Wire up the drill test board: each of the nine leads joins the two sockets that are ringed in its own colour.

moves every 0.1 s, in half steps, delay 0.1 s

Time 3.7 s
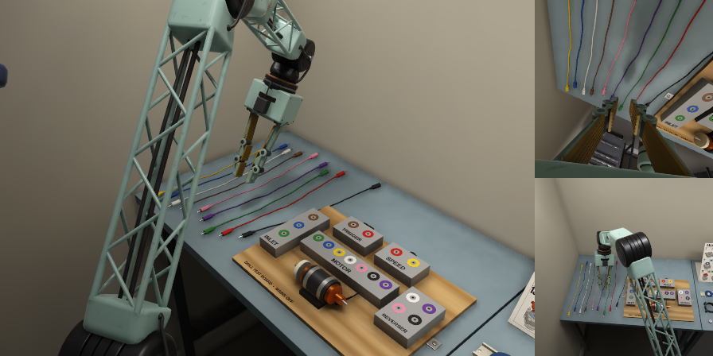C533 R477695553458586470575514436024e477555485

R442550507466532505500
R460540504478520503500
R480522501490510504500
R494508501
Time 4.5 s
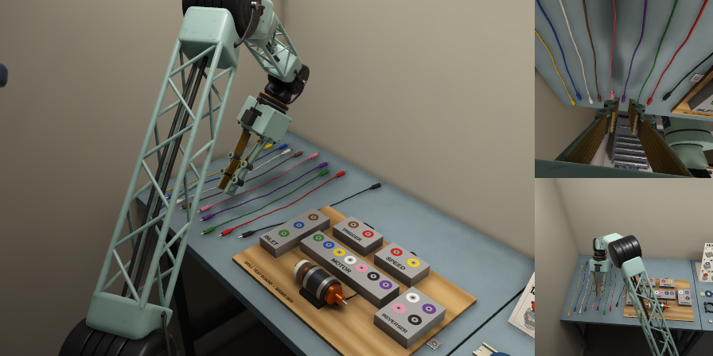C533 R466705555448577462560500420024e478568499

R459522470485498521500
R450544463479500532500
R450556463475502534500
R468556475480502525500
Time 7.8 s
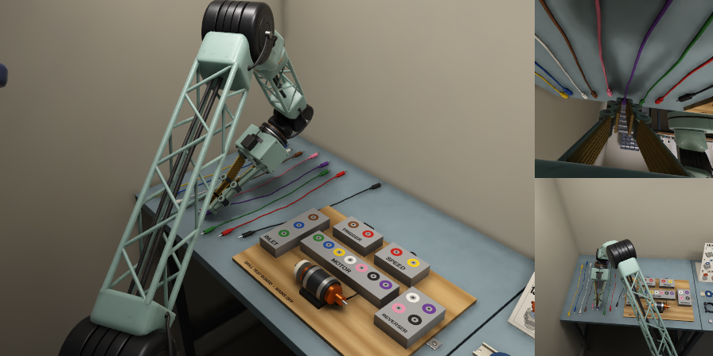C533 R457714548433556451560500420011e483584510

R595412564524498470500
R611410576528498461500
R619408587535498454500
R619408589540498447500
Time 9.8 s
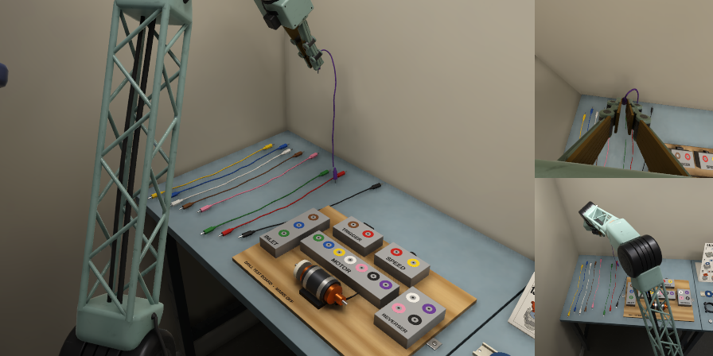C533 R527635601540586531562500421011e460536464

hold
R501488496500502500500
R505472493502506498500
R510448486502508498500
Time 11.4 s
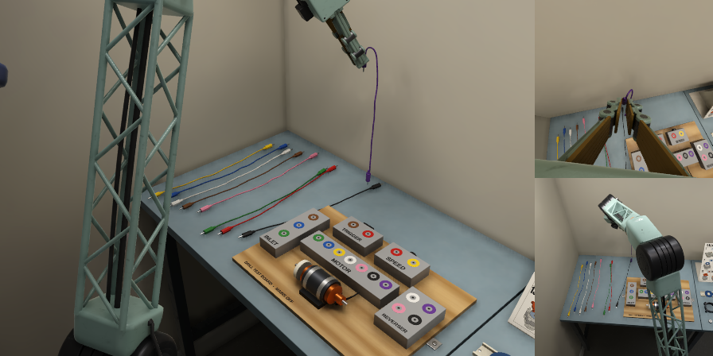C533 R554623567551584518531502405011e464527446

R585534398498528498500
R585544398498528498500
R585552396498528498500
R575562387498528498500
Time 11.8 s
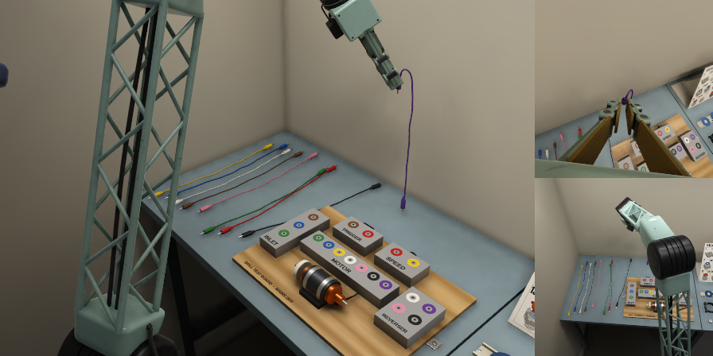C533 R572629545553584508513502401011e470526440

R560570379498530498500
R541578362498532498500
R524584346498536498500
R506590333496540499500
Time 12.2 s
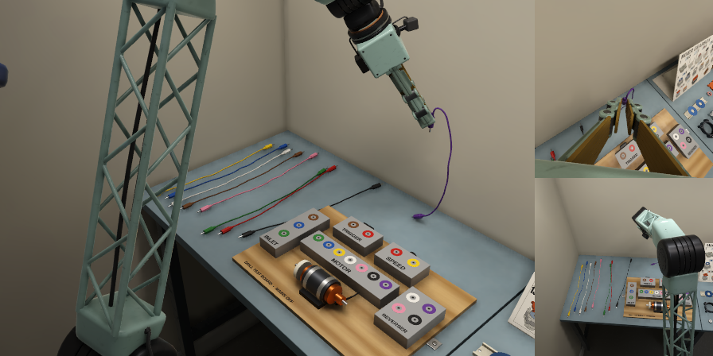C533 R585644520554584498492503400011e475525434

R493592327496544501500
R482592333496548501500
R475592338496550503500
R467592355494546503500
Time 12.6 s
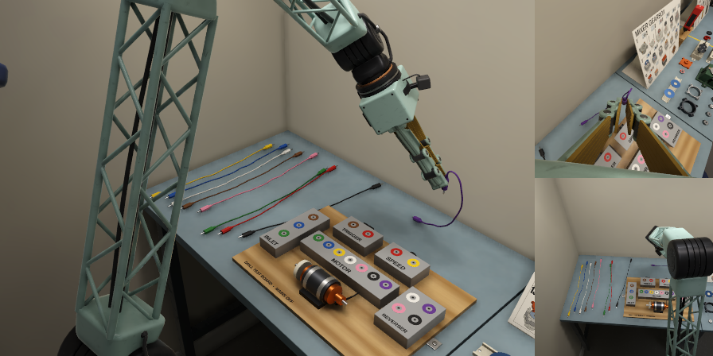C533 R584663485553583483464504407011e476523427

R463592370494544503500
R463590394494540503500
R469592418496534503500
R478584449496526503500
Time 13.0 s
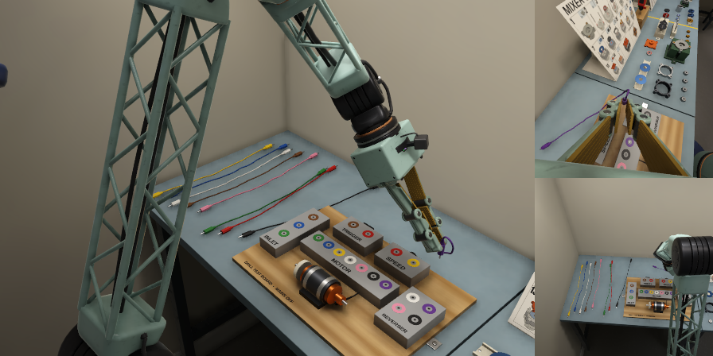C533 R577681458545583468438504422011e482525428

R486572474498518502500
R493550491
R498534498
R498516500
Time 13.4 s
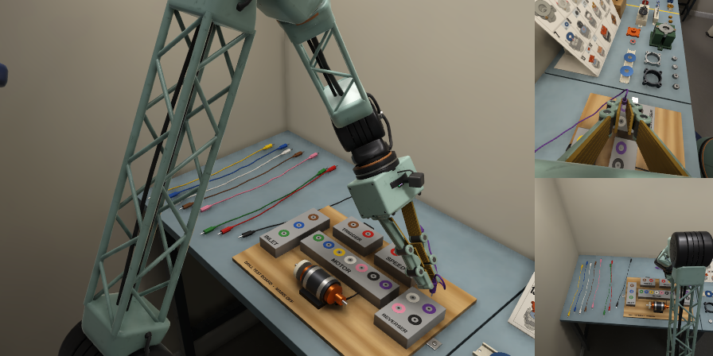C533 R574696450540583461428502431011e491530435

hold
hold
hold
hold
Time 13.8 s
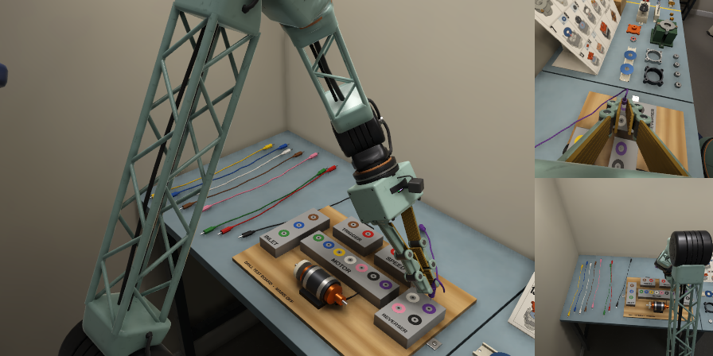C533 R574698450539583461428502431011e492531436

hold
hold
R499516496
R497532494
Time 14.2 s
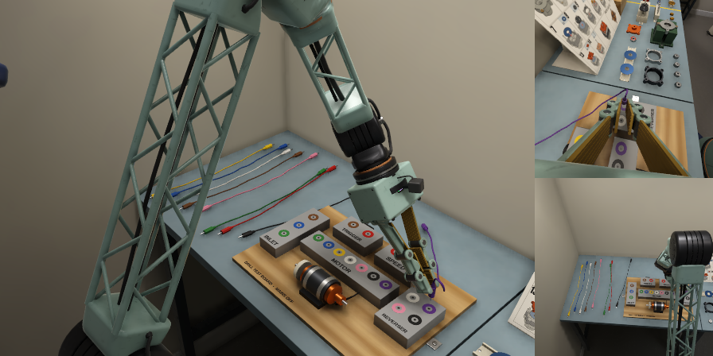C533 R574698450539583461428502431011e492531436

R499536496
R498524500
R500514500
hold
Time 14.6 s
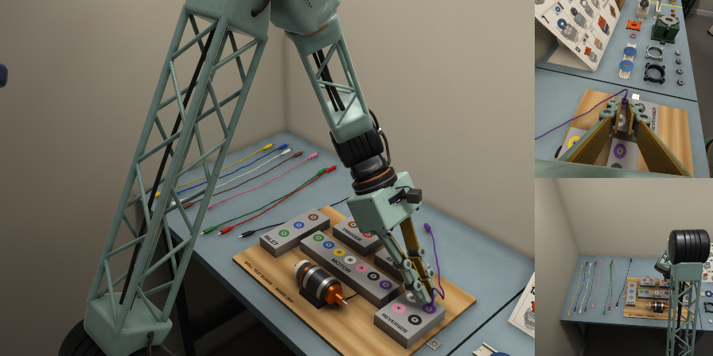C533 R573704449540583461428502431011e495534439

hold
hold
R500512500
R500522500
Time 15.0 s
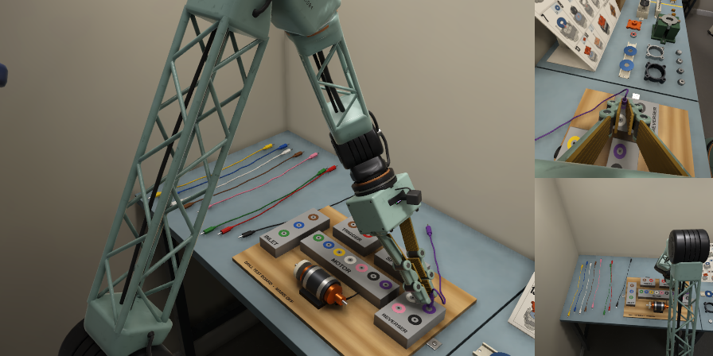C533 R573705449540583461428502431011e495534439

R500528500
R500526500
R502524498
hold
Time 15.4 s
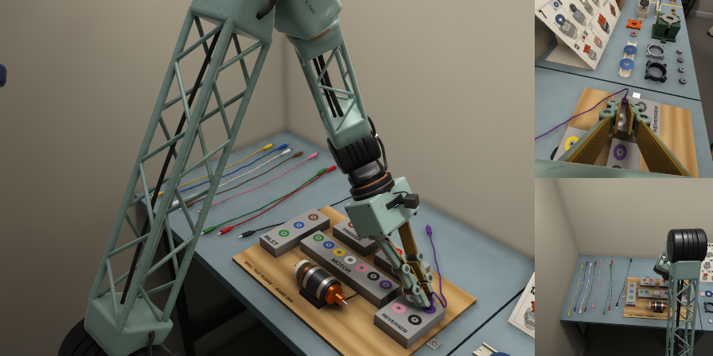C533 R573707450541582460428502431012e497535442

R500518498
hold
R500516498
R500506498
R500496498
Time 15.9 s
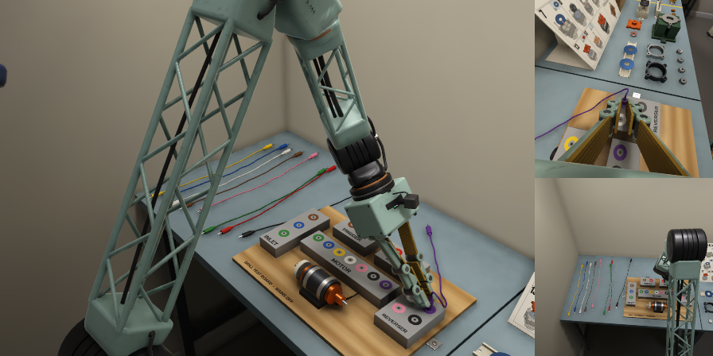C533 R573707450541582460428502431011e497535442

R500494498
hold
hold
R500500500500500500500
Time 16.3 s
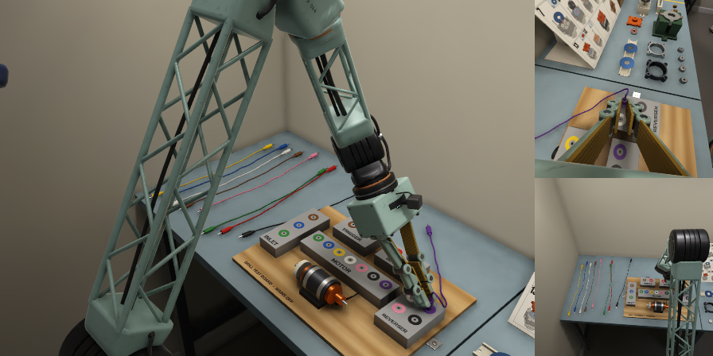C533 R573707449539584462428502430011e497535440

hold
hold
hold
R500500500500500500519
